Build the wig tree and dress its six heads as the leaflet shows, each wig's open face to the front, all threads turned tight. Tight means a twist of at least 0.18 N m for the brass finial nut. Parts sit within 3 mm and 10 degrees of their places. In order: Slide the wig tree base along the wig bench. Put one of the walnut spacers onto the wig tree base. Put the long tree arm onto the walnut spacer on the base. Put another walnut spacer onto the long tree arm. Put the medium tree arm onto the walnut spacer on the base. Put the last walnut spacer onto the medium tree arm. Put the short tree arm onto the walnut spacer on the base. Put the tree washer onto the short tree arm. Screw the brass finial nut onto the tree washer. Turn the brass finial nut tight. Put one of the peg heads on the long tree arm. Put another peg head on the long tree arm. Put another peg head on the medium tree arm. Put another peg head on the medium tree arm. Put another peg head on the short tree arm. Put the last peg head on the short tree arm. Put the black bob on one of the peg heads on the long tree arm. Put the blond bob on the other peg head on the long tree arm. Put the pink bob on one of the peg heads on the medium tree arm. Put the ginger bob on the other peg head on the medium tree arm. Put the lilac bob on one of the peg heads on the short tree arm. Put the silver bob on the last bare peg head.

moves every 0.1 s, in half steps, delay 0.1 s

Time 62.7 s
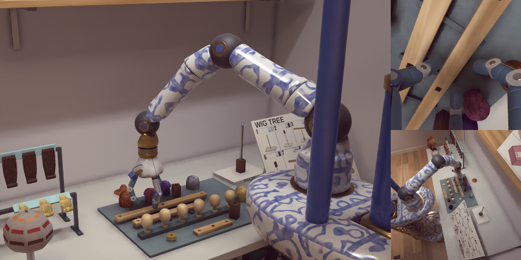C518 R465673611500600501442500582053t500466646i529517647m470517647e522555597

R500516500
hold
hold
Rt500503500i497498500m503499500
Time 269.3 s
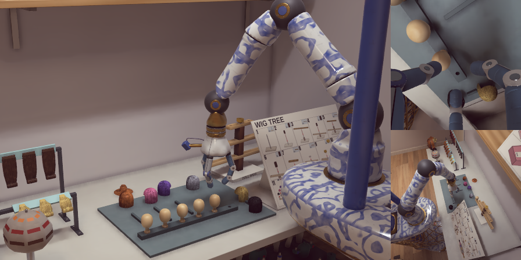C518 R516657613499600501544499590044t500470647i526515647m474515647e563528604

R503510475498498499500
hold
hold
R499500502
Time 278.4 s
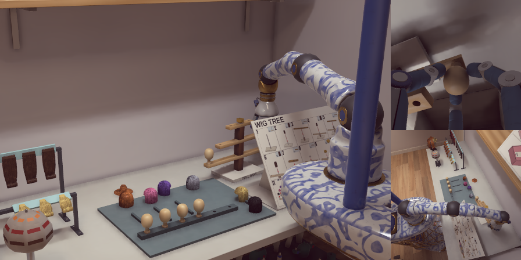C518 R570657725501600501599499483034t500476646i521512647m478512647e589575649

hold
hold
hold
hold
hold
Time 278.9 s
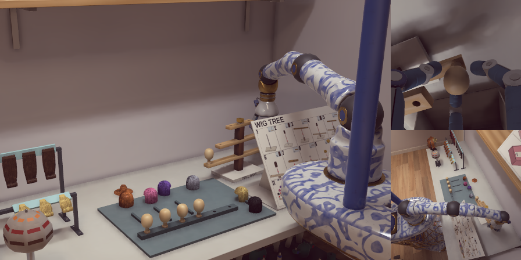C518 R570657725501600501599499483044t500470647i526515647m474515647e589575649

R500476500
R500450500
R495424496500498500500
R488410491498494499500
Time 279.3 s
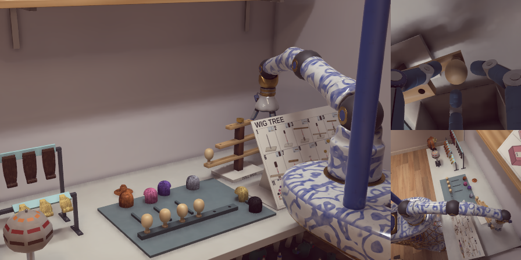C518 R570650725501600501599499483044t500470647i526515647m474515647e589572648

R477402481498490499500
R465406467500486500500e495428474
R449426444500480500500e494410461
R437450424499476502500
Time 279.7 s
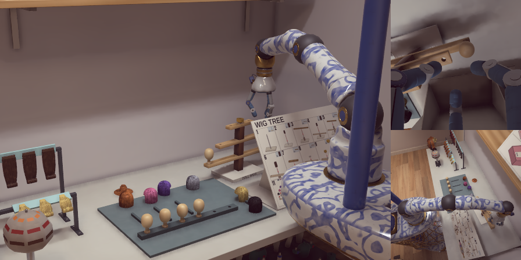C518 R564630720501600501600499492044t500470647i526515647m474515647e588559644

R433470412497474501500
R433482408498472499500
R432490409498472499500
R430494409497474501500
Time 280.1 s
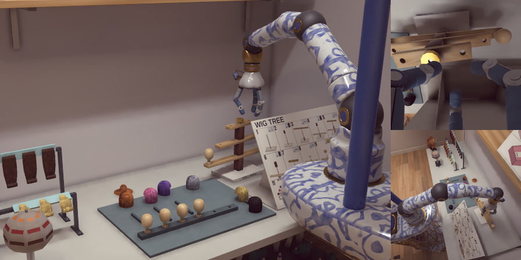C518 R549624701501600501599499512044t500470647i526515647m474515647e585541632

R430496409497474501500
R433496408498474499500
R433496408500474500500
R433496408499474502500
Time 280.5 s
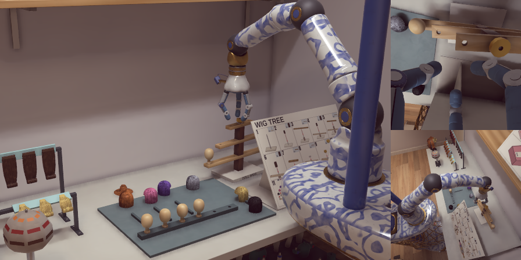C518 R536623683501600501596499529044t500470647i526515647m474515647e580531622

R432496409497474501500e484480468
R432496409498472499500e484486470
R434502406498472499500e480488469
R439508403498472499500e477490470
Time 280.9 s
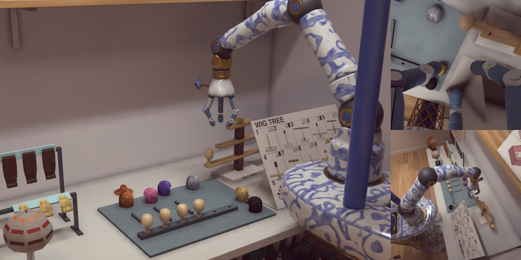C518 R520623661501600501587499550044t500470647i526515647m474515647e576526614

R443516403499472502500e479492472
R449526403499472502500
R458538402499472502500
R467548403498472499500
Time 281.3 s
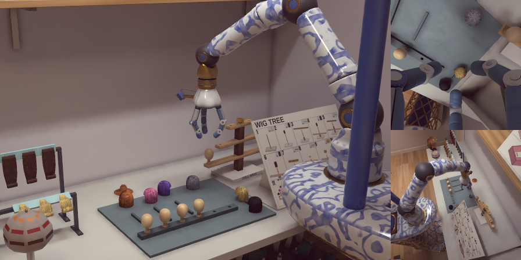C518 R508627640500600501574499567044t500470647i526515647m474515647e571525607

R476558407498474499500
R483568410499474502500
R493574414499474502500
R498576416500476500500
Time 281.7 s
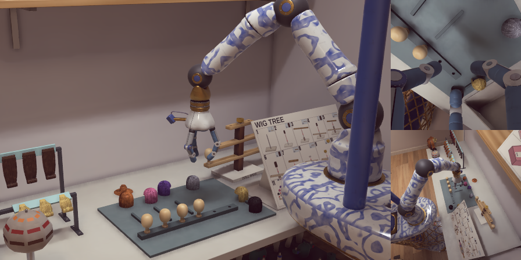C518 R504639622500600501561499579044t500470647i526515647m474515647e565526603

R499572420500478500500
R498564428499480502500
R500550444499484502500e472522494
R501534464500488500500e482516497
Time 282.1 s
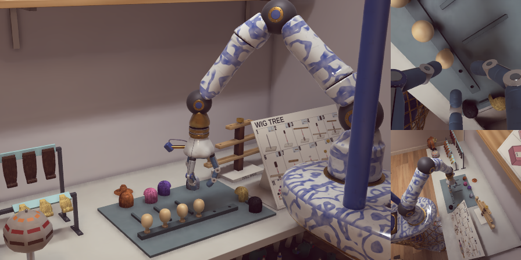C518 R503656604500600501546499589044t500470647i526515647m474515647e556531599

R501518481e488510498
Re496502499
R500500500
hold
R500502500
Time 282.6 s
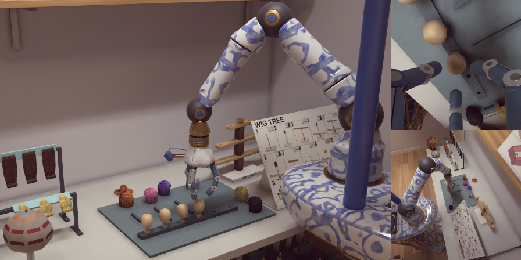C518 R503659600500600501542499591044t500470647i526515647m474515647e553533599

R502514501
R502528501
R503536499
R501536498
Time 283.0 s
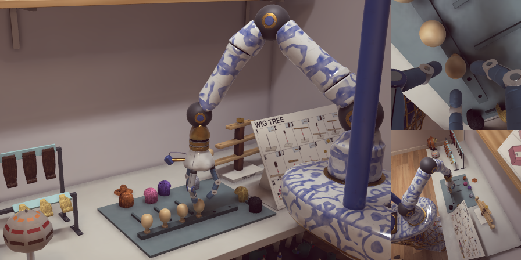C518 R504662600500600501543499590044t500470647i526515647m474515647e552535599

R500534500
R500528500
R502516501
hold
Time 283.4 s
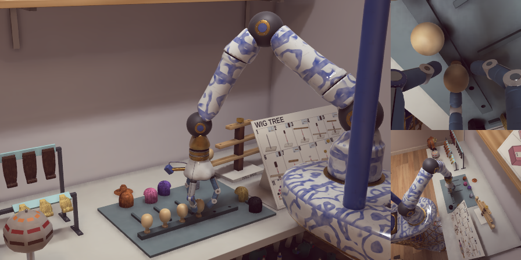C518 R504670600500600500543499590044t500470647i526515647m474515647e548539599

R500500500
Rt500503500i497498500m503498500
Rt500505500i496497500m505497500
Rt500505500i496497500
Rt500505500i495497500m505497500
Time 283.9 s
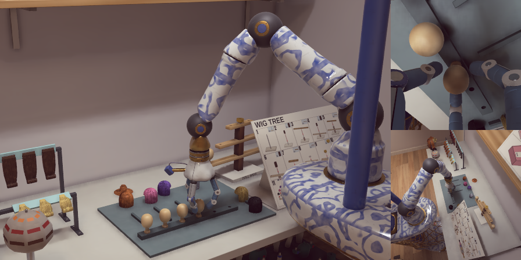C518 R504670600500600501543499590040t500473647i524514647m476514647e548540599

Rt500505500i495498500m505497500
Rt500505500i495498500m505497500
Rt500501499i498499499m502499499
Rt500504498i494496497m506496497
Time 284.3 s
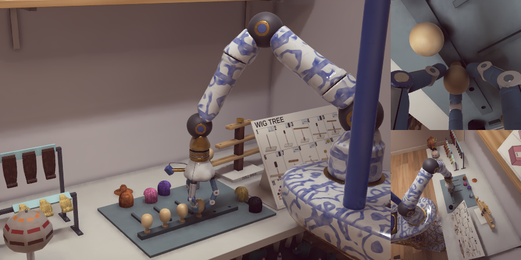C518 R504670600500600501543499590031t500477647i521512647m480512647e548540599

Rt500507497i490494495m510494495
Rt500509496i489493494m512493494
R500498500i489494495m512494495
R500490500
